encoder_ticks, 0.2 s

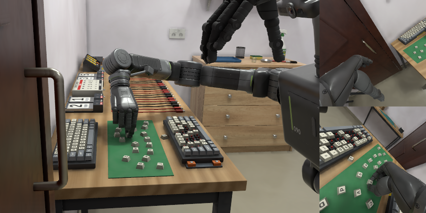R joints 104 34 -76 64 118 -88 -68, 601 -158 17, 1 0 -100, -19 98 0, 2, tips 15 34 124, 16 60 125, 7 43 74, -10 40 66, -22 39 59. L joints 153 55 -83 92 97 -106 39, 461 299 320, 0 0 -100, -100 0 0, 96, tips 15 12 123, 21 -106 124, 4 -106 125, -13 -107 122, -28 -104 102. Torso joints 128. Base. Camera 678 793 387, -17 -94 -29, -99 16 4
3233,2432,1184,2780,3391,1044,1277,2,15,34,124,16,60,125,7,43,74,-10,40,66,-22,39,59,3787,2673,1108,3098,3156,839,2491,96,15,12,123,21,-106,124,4,-106,125,-13,-107,122,-28,-104,102,128,0,0,2048

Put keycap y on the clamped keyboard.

3242,2430,1188,2778,3393,1034,1284,0,16,40,123,17,55,124,7,43,71,-10,40,63,-21,39,57,3787,2673,1109,3098,3155,839,2490,96,15,12,123,21,-106,124,4,-106,125,-13,-107,122,-28,-104,102,128,0,0,2048
